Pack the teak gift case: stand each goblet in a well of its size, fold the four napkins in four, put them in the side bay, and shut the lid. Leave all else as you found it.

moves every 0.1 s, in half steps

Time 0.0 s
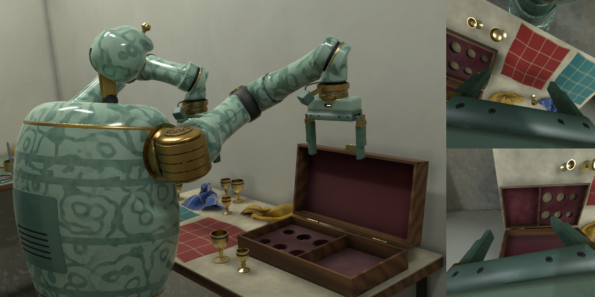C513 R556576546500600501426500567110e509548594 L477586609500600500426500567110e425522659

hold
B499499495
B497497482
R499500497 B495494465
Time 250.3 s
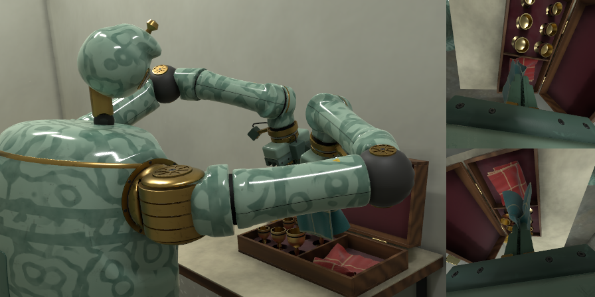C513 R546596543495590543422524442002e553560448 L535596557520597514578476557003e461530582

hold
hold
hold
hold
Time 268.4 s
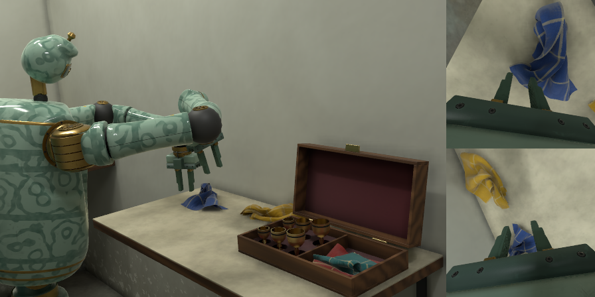C513 R483607658517598513421521443039e482557580 L457636708500600499591500458031e389565726

L500500500500502500500
Le501492498
hold
L498498499
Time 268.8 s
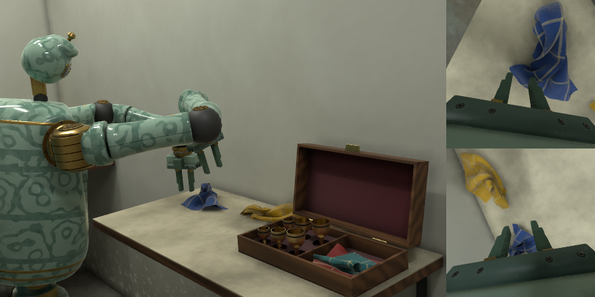C513 R483607658517598513421521443039e482557580 L457636708500600500590500457031e389564726

hold
L498500499500502500500
L499502497500504500500
L499506497500510500500
L499510497500514500500
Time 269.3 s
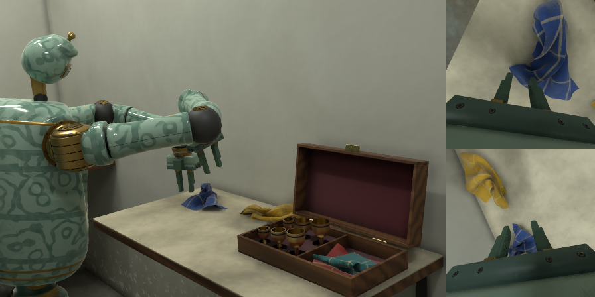C513 R483607659517598513421521443039e482557580 L457637708500600500589500454031e389565726

L498514495500518500500
L498514495500520500500
L498516495501520498500
L498518495503518499500
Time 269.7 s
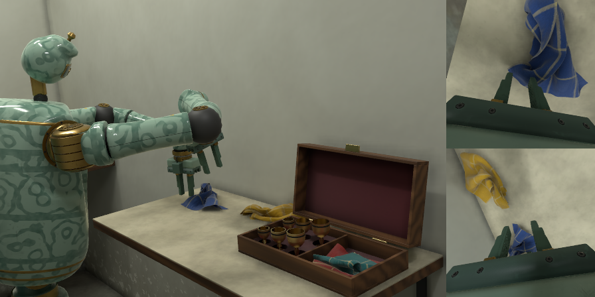C513 R483607659517598513421521443039e482557580 L457640707500600500582500442031e389567726

L499520497
L501520498500504500500
L498520499
L498518499
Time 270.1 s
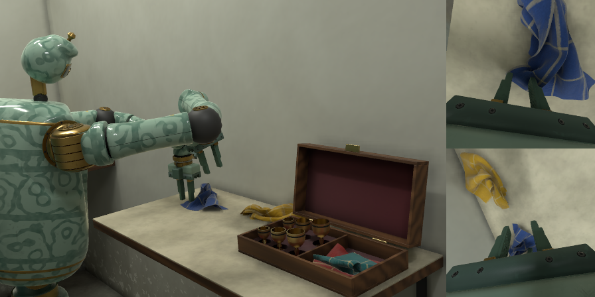C513 R483607659517598513421521443039e482557580 L457645706500600500579500438031e389571725

L500512500
L500508500
hold
L498500499
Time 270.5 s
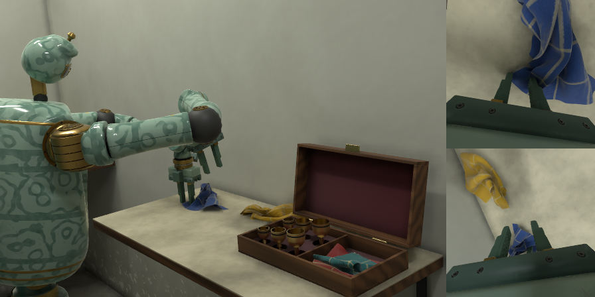C513 R483607659517598513421521443039e482557580 L457647706500600500579500438031e390572725

L498498499500500500497
hold
hold
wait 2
L500502500
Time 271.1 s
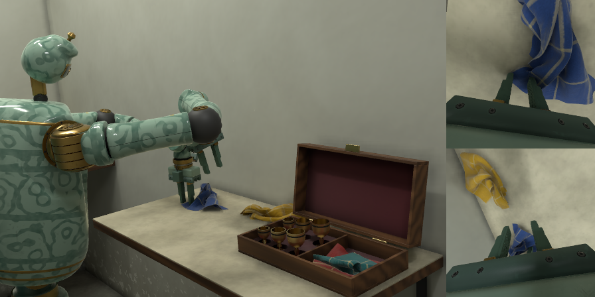C513 R483607659517598513421521443039e482557580 L457647706500600500579500438028e389572725

L500508500500500500503
L499510497
L499508497
L498506499500500500497
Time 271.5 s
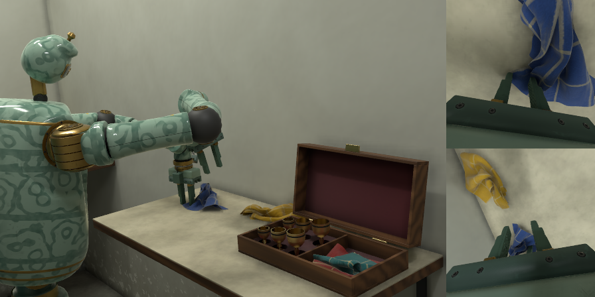C513 R483607659517598513421521443039e482557580 L457648706500600500579500438031e390573725

hold
hold
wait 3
L498504499500500500503
hold
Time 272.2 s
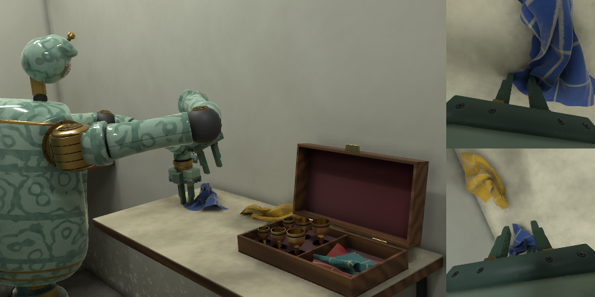C513 R483607658517598513421521443039e482557580 L457648706501600500579499438030e389573725

hold
L497504501501500503497
hold
hold
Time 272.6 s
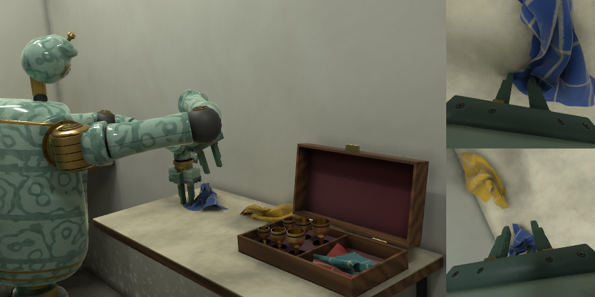C513 R483607658517598513421521443039e482557580 L457648706500600500579500438028e390573724

hold
hold
L498506499500500500500
L497506501498500499503
L497504501
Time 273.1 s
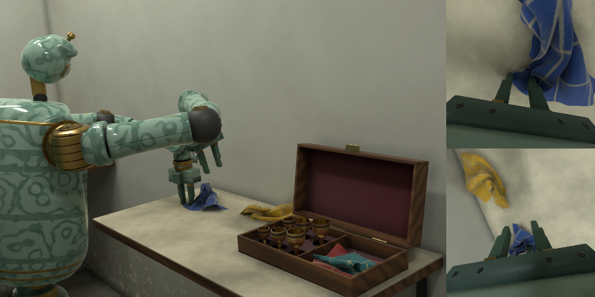C513 R483607658517598513421521443039e482557580 L457648706501600499579499438031e389573725

L497504501500500500495
hold
L497506501
hold
L498504499500500500495
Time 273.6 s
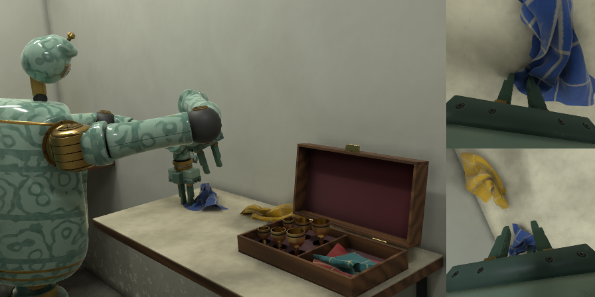C513 R483607658517598513421521443039e482557580 L457648706501600500579499438025e389573725

hold
hold
hold
L497506501499500502496
